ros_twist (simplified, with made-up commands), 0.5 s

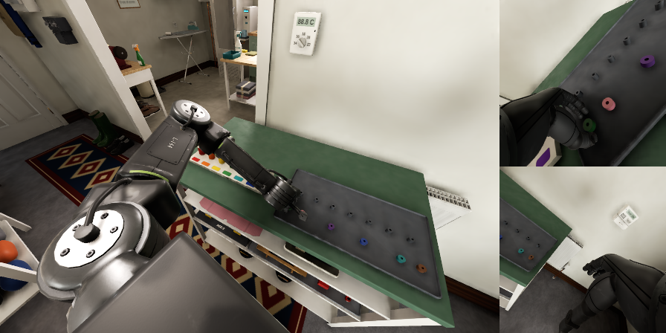R 376 -428 283, 0 0 -100, 100 0 0, 81, tips 13 -10 103, 18 89 104, 3 90 105, -11 90 102, -24 88 86. L 460 131 24, 0 0 -100, -100 0 0, 33, tips 13 -16 105, 20 -61 105, 6 -62 105, -8 -34 55, -18 -33 50. Base. Head 38 46. Camera 116 48 560, 55 43 -72, 61 -79 0

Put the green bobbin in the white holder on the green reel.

right_twist: {linear: {x: 0.000, y: 0.000, z: 0.000}, angular: {x: 0.00, y: 0.00, z: 0.00}}
right_gripper: {position: 0.081}
right_thumb: {thumb_x: 0.000, thumb_y: 0.000, thumb_z: 0.000}
right_index: {index_x: 0.000, index_y: 0.000, index_z: 0.000}
right_middle: {middle_x: 0.000, middle_y: 0.000, middle_z: 0.000}
right_ring: {ring_x: 0.000, ring_y: 0.000, ring_z: 0.000}
right_little: {little_x: 0.000, little_y: 0.000, little_z: 0.000}
left_twist: {linear: {x: 0.001, y: 0.000, z: -0.003}, angular: {x: 0.00, y: 0.00, z: 0.00}}
left_gripper: {position: 0.023}
left_thumb: {thumb_x: 0.000, thumb_y: -0.012, thumb_z: 0.000}
left_index: {index_x: 0.000, index_y: 0.010, index_z: 0.000}
left_middle: {middle_x: 0.000, middle_y: 0.010, middle_z: 0.000}
left_ring: {ring_x: 0.000, ring_y: 0.000, ring_z: 0.000}
left_little: {little_x: 0.000, little_y: 0.000, little_z: 0.000}
cmd_vel: {linear: {x: 0.000, y: 0.000}, angular: {z: 0.000}}
head: {pan: 0.00, tilt: 0.00}
